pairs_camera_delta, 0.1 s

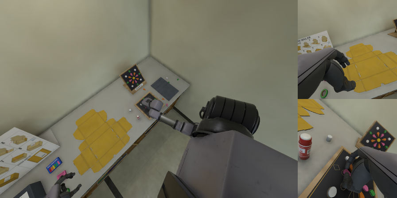R -26 73 916, 0 42 91, -73 -62 29, 4, tips 15 31 109, 22 55 110, 5 45 63, -12 42 56, -28 39 51. L -383 427 514, 22 17 96, 76 58 -28, 50, tips 15 -14 124, 23 -79 125, 5 -79 125, -11 -41 66, -27 -38 59. Base. Head -60 65. Camera 1660, 0 -43 -90

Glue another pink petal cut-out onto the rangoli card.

R: position x=+0 y=+3 z=+7 rotation rx=+0.0 ry=+0.1 rz=+0.1 grip=-4 thumb thumb_x=+1 thumb_y=+8 thumb_z=-3 index index_x=+0 index_y=-8 index_z=-4 middle middle_x=+0 middle_y=+0 middle_z=+0 ring ring_x=+0 ring_y=+0 ring_z=+0 little little_x=+0 little_y=+0 little_z=+0 | L: position x=+0 y=+0 z=+0 thumb thumb_x=+0 thumb_y=+0 thumb_z=+0 index index_x=+0 index_y=+1 index_z=+0 middle middle_x=+0 middle_y=-1 middle_z=+0 ring ring_x=+0 ring_y=+0 ring_z=-1 little little_x=+0 little_y=+0 little_z=+0 | base forward=+0 left=+0 turn_left=+0.0
